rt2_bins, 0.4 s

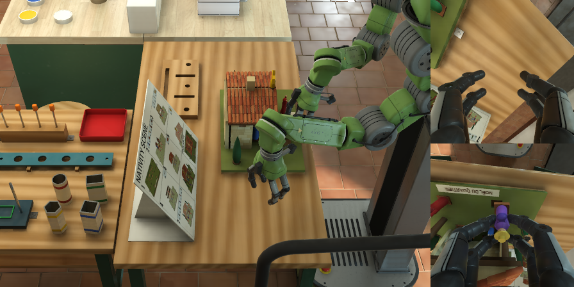R 327 2 118, 31 4 -95, -12 99 0, 15, tips 18 -16 146, 18 15 145, -18 8 143, -18 -8 143. L 430 286 124, 0 0 -100, -57 82 1, 60, tips 19 38 147, 18 -38 147, -18 -38 146, -18 37 146. Base. Camera 594 1335 1383, -1 -70 -71, -100 1 1

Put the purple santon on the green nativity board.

0 143 119 104 129 127 112 254 128 128 128 128 128 128 128 128 128 128 128 128 128 128 128 128 128 128 134 128 128 128 128 128 128 128 128 128 128 128 128 128 128 128
